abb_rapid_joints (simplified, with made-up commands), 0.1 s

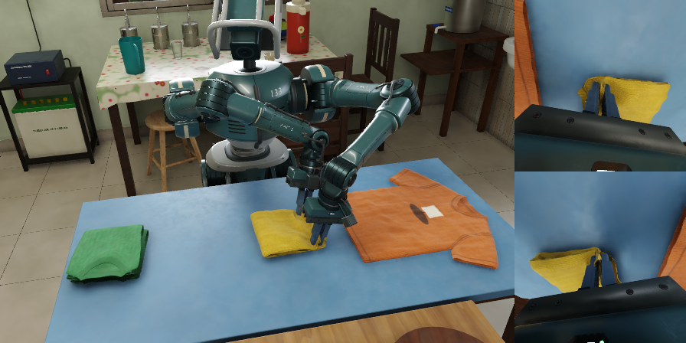R joints 117 -14 -115 96 104 -75 100, 359 77 823, 25 -23 -94, 1 97 -24, 7. L joints 107 26 -118 89 -61 63 50, 488 80 821, -7 -22 -97, -1 -98 22, 7. Torso joints 266. Base. Camera 1347 -218 1578, -84 15 -52, 19 98 -4
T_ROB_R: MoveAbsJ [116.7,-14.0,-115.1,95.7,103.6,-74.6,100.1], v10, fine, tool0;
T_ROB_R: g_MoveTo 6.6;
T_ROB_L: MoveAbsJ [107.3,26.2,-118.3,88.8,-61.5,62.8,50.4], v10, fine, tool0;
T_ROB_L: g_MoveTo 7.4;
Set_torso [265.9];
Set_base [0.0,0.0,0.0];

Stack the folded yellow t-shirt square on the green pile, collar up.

T_ROB_R: MoveAbsJ [117.6,-12.9,-114.2,96.8,104.1,-75.3,99.8], v50, fine, tool0;
T_ROB_R: g_MoveTo 4.4;
T_ROB_L: MoveAbsJ [108.0,25.7,-117.7,88.6,-60.9,63.7,50.8], v50, fine, tool0;
T_ROB_L: g_MoveTo 7.9;
